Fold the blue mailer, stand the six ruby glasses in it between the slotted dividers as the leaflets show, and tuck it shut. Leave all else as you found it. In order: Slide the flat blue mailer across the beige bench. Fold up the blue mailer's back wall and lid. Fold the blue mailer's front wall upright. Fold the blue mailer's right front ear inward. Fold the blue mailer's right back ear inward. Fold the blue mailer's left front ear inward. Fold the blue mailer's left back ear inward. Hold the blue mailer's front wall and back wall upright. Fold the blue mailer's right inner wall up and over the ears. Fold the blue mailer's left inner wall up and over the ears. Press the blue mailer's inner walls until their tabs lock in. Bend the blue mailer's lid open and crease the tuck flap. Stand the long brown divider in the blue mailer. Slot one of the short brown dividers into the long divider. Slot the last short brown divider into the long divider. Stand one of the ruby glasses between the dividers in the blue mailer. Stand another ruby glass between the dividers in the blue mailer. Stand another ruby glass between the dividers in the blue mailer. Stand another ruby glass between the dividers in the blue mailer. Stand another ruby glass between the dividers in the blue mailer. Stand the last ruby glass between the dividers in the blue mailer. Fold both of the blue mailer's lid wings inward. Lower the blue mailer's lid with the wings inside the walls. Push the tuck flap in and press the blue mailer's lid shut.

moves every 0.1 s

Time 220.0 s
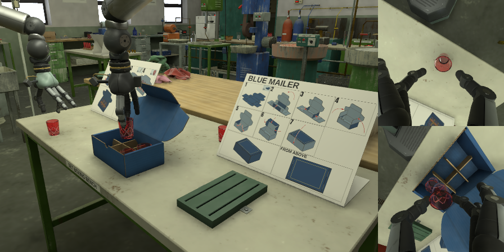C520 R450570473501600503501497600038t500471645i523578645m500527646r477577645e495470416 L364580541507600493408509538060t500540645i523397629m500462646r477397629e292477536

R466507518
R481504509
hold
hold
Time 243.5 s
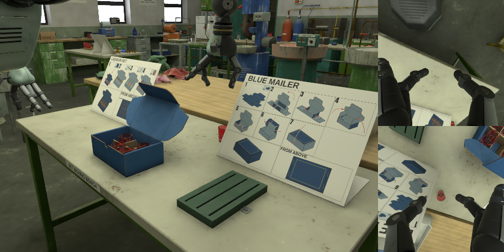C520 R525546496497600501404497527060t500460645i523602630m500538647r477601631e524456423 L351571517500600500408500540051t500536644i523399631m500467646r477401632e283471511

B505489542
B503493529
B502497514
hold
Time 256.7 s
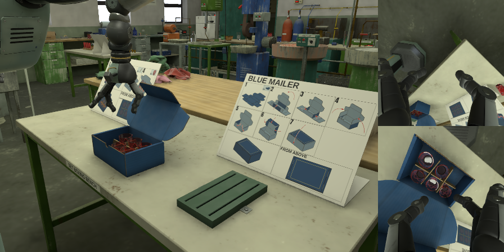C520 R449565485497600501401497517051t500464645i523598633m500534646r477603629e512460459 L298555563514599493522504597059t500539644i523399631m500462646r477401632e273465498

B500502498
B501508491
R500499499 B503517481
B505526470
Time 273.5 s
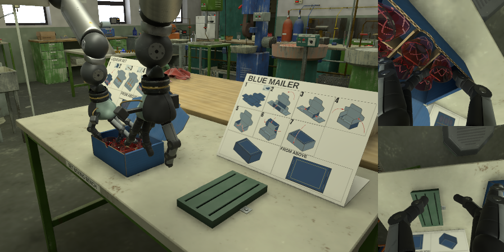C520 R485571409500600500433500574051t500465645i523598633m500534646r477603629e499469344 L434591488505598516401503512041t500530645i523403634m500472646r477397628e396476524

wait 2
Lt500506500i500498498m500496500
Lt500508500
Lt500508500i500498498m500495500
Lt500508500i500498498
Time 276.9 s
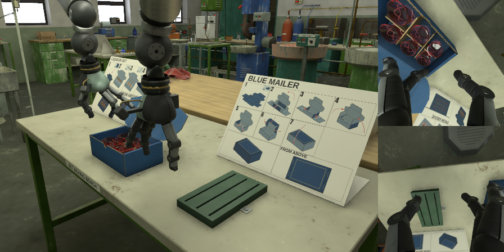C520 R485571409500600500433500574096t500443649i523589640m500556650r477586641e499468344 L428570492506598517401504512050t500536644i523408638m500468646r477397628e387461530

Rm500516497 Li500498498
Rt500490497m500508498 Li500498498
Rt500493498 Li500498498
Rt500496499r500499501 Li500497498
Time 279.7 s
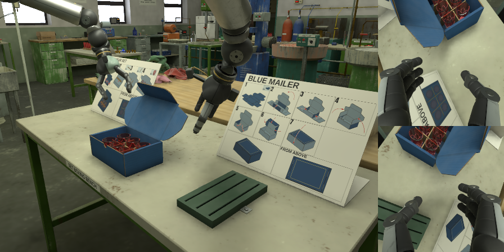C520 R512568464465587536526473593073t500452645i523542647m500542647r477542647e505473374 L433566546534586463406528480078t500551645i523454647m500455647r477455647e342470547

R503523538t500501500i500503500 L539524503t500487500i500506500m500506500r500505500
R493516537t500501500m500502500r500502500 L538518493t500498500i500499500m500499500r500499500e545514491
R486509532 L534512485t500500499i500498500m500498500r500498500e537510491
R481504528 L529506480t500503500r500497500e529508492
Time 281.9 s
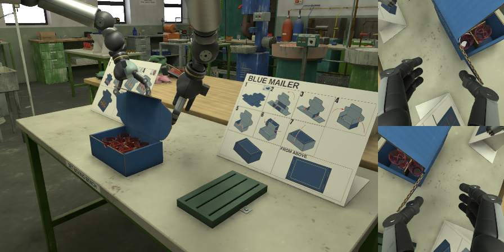C520 R492568482466587536526471592074t500454644i523545647m500545647r477545647e505476385 L452566526534587463406528480075t500547645i523455647m500454647r477455647e357473545

hold
Rt500499501
hold
R499500500t500499501 L499500499
R500504499499500499500 L498505501501500501500
R501508498498500498500e499499509 L497510502503500502500
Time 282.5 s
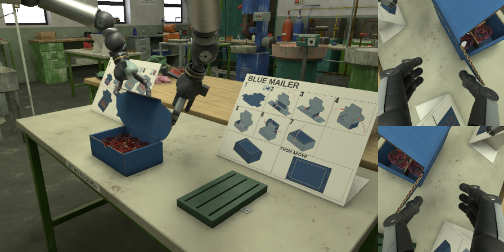C520 R492569482466587536525472593075t500452645i523545647m500545647r477545647e505476386 L452567526533587464406528480075t500547645i523455647m500454647r477455647e357473545

R503513498497500497500 L496515503504499503500
R503514497496500496500 L494516502505499504500
R498511492495500495500 L491510498505500505500
R493505488494500493500 L490502494505500505500e508492498
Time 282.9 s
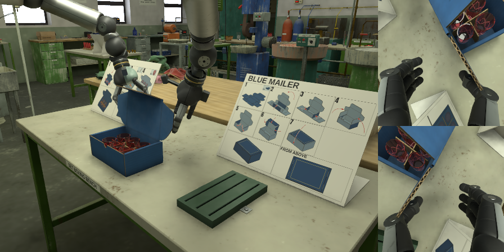C520 R493575480471591530524476594075t500452645i523545647m500545647r477545647e504476389 L450573527528591470405523481075t500547645i523455647m500454647r477455647e360474544

R487499487493500492500 L493499495504500503500
R483496489492500493500t500500499
R482495493494500494500 L498499499
R481493496495500496500
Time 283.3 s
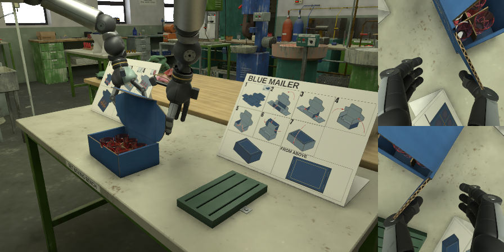C520 R488574476480596521521483596075t500453645i523545647m500545647r477545647e504473392 L448573526526593473404522482075t500547645i523455647m500454647r477455647e361472544

R482491498497500498500 L499499500
R483491500 L498499499
R486492501 L496498494502500502500
R489494502 L493496489504500505500
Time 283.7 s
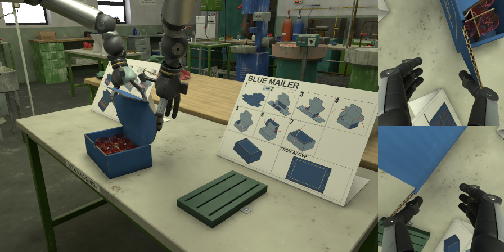C520 R481571476482597518521485597075t500453644i523545647m500545647r477545647e503471394 L447573526525593474404521482075t500547645i523455647m500454647r477455647e361471544

L492495484506500506500
R498499500 L492493481506500505500
R499499499 L495491479504500503500
L498491480
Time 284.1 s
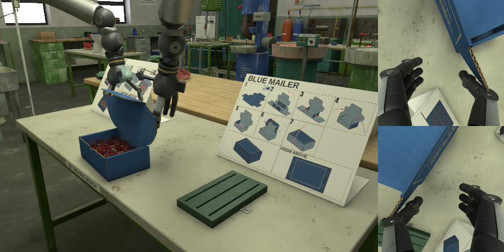C520 R480570476482597518521486597075t500453644i523545647m500545647r477545647e503471394 L444571519518596481403515484075t500547645i523455647m500454647r477455647e364468543

L501491484
L502493488
L501496494t500501500
L500498497
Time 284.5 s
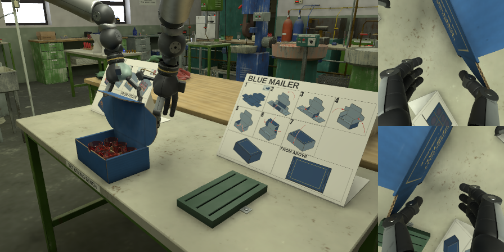C520 R480570476482597518521486597075t500453644i523545647m500545647r477545647e503471394 L445568514518597481402515484075t500547645i523455647m500454647r477455647e365467542

hold
hold
R508499497502501501500t500503500i500498500m500498500r500498500 L501499508498501498500t500498500i500502500m500502500r500502500
R518499494504502503500t500506500i500495500m500494500r500495500 L502500518496502496500t500495500i500505500m500505500r500506500
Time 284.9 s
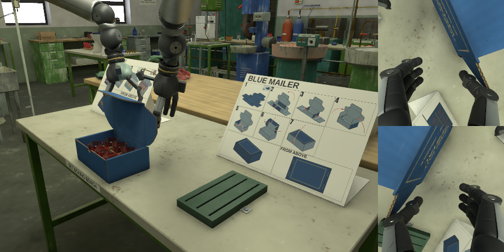C520 R481570476482596519522485596075t500453644i523545647m500545647r477545647e503471393 L445568515519596480403516484075t500547645i523455647m500455647r477455647e365467542

R529500486505502505500m500495500e504503474 L495500530495502495500t500491500i500509500m500508500r500509500e484503505
R535500478506502505500t500505500i500495500m500495500r500495500e504503466 L486500538495501495500t500496500i500505500m500505500r500505500
R537498468505501504500t500505500i500495500m500495500r500495500e504502460 L474499542495501495500t500496500i500505500m500505500r500505500
R535497459504500503500t500505500i500495500m500495500r500495500e501500459 L463498540496501496500t500496500i500504500m500504500r500503500
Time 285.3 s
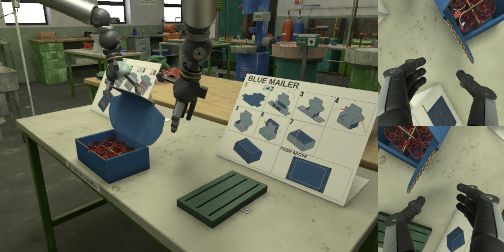C520 R496570467476593527525479594063t500459644i523539647m500539647r477539647e505472378 L440568530525593472403521485062t500541645i523461647m500461647r477462647e353468546

R525497451503499502500t500503500i500499500m500499500r500499500 L452497529498501497500t500495500i500503500m500503500
R511497446503498501500t500509499i500495499m500496499r500495499 L446497515500502498500t500499500i500501500m500501500r500501500
R495497443502496499500t500502500i500498500m500498500r500498500 L443497499501504499500t500499500i500501500m500501500
R481497446500493497500t500505500i500496500m500496500r500496500 L445496486503507499500t500493498i500504499m500504499r500504499
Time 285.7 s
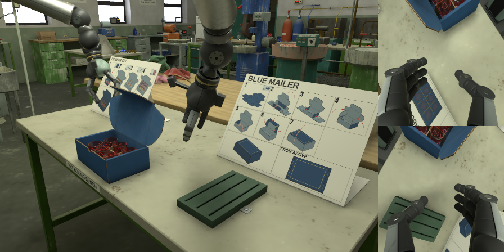C520 R502569445473591531522475594053t500465644i523535646m500535646r477535646e502472355 L418567538527591470404525488057t500538645i523464647m500463647r477464647e330468547

R466499455499487494500t500498501i500500501m500500501r500500501 L452499470507513500500t500499500i500501500m500501500r500501500
R454501465498481490500i500501500e492496478 L461501458510519501500
R448503475497477488500i500501500m500501500r500501500 L471502451512523502500
R447505484496475487500t500499500 L479505449514525503500t500501500
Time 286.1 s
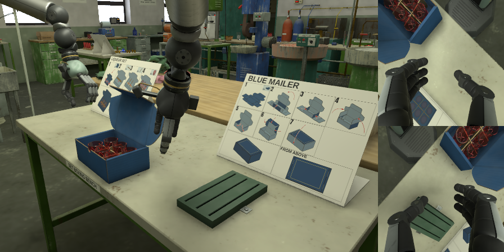C520 R484569428479595523494476597054t500464645i523535647m500535647r477535647e499472343 L400567522520595477404524517054t500537645i523465647m500465647r477465647e319467545

R451510500493474486500 L496510451515527505500
R458513516492474485500 L513513456515527506500
R466515528491475486500 L524515463514524507500
R470516531491477486500 L526515466514522507500
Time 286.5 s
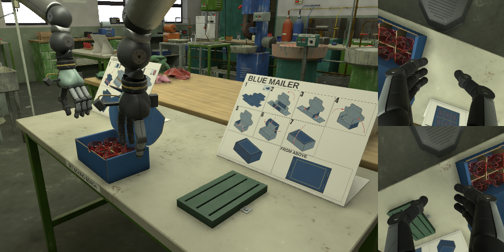C520 R465575433495600507453492588054t500463645i523535647m500535647r477535647e505470372 L403573503506600494418508556054t500537645i523465647m500465647r477465647e348465546

R473516527493481488500 L523515470512519506500
R475516521494484490500 L517516474510516504500
R485515511497490494500 L509515485506510502500
R494514504499496498500 L502514494e517507492
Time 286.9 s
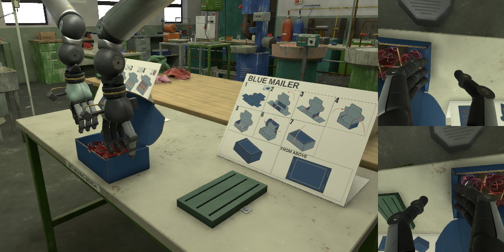C520 R457582442509600498434507575054t500463645i523535647m500535647r477535647e500474404 L412580494499600509433493574054t500537645i523465647m500465647r477465647e376469537

R499511500 L499511499e504507498
R501508500 L500508500e502507499
R501506498 L500505500
Ri500502502
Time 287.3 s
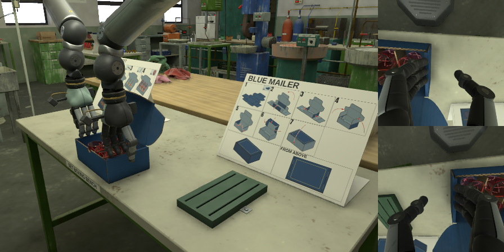C520 R456585442508600499433506574054t500463645i523534645m500535647r477535647e500476404 L412583493500600508433494574054t500537645i523466646m500465647r477465647e377470537

R501505498 Li500498501
hold
Ri500503503 L499503502
R504503502i500504503 L502502506i500497502
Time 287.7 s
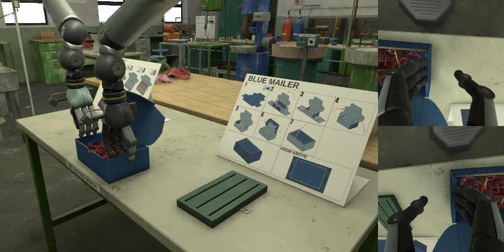C520 R456585442507600499433505574054t500463645i523533645m500535647r477535647e501476403 L412583493500600507433494574054t500537645i523466645m500465647r477465647e377470537

R508502507 L506501512502498500500
R513502514500499498500 L511502519
R513501518 L514502523502498500500i500498502
R514499519500499498500 L514502524502497500500m500501500
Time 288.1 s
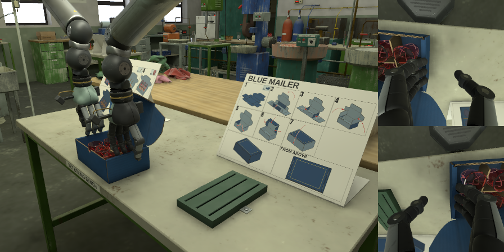C520 R461585448507600499433506574054t500463645i523538648m500535647r477535647e500476405 L416583500499600508432494573055t500537645i523465647m500464647r477465647e375470538

R514498519500499499500i500498499 L514502522
R512498518500498500500 L512500518501498500500
R512498517i500498499e497497508 L509498513i500498500
R511499514500499499500e497497508 L504498507i500500499
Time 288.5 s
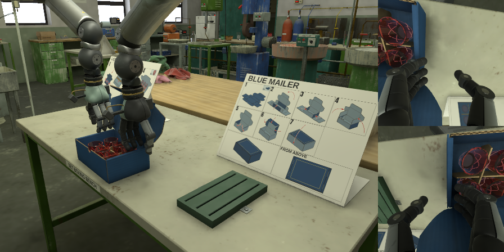C520 R467585456508600498431507572054t500463645i523536647m500535647r477535647e499475408 L421584508498600508430493571055t500537645i523463648m500464647r477465647e374470539

R509499511e498498505 Li500501499
R504499507e499499504 Le503498498
hold
hold
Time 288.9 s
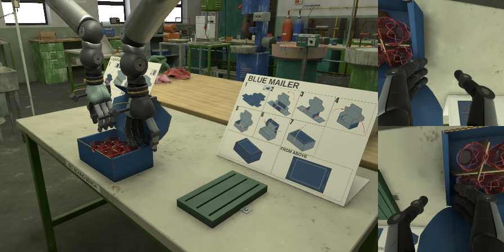C520 R469585459509600498431507572054t500463645i523535647m500535647r477535646e499474409 L422584509499600509430493571055t500537645i523464647m500464647r477465647e375469538

R500500499
hold
L499500500
R500500500
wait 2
